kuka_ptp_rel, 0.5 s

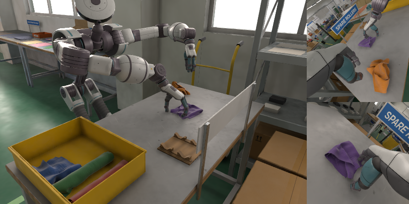R joints 127 30 -108 105 53 -62 78, 769 21 872, 0 -1 -100, 98 19 0, 89, tips 21 6 153, 30 120 153, 6 111 154. L joints 147 82 -111 116 100 -57 -8, 636 378 1024, -1 0 -100, -77 64 0, 30, tips 22 -33 153, 30 -83 154, 6 -83 154. Torso joints 384. Base. Camera 1385 -961 1465, -56 71 -42, 78 62 1

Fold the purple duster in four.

R: PTP_REL {A1 0.36, A2 -0.51, A3 -0.50, A4 0.85, A5 -0.67, A6 -1.85, A7 3.61}
R: GRIP(108.8)
R: SET_thumb({thumb_x -0.2, thumb_y -8.0, thumb_z -0.4})
R: SET_index({index_x -1.0, index_y -5.1, index_z 2.4})
R: SET_middle({middle_x -0.1, middle_y 13.1, middle_z -1.3})
L: GRIP(30.0)
